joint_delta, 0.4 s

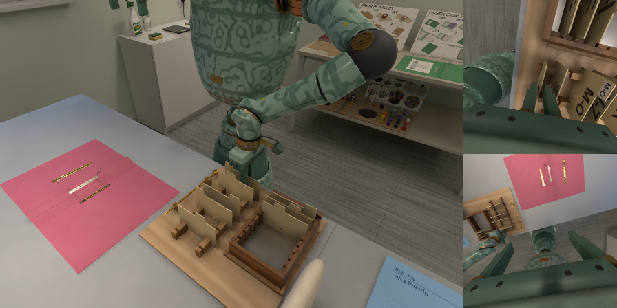R joints 128 17 -98 92 -94 111 -143, 410 -35 1269, 0 0 -100, 0 -100 0, 110. L joints 77 56 -122 116 75 -65 4, 319 273 836, 0 0 -100, 100 5 0, 14. Torso joints 410. Base. Camera 802 623 1389, -60 -51 -62, -65 76 0

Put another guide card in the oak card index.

L501502500501502499499486 B500500500
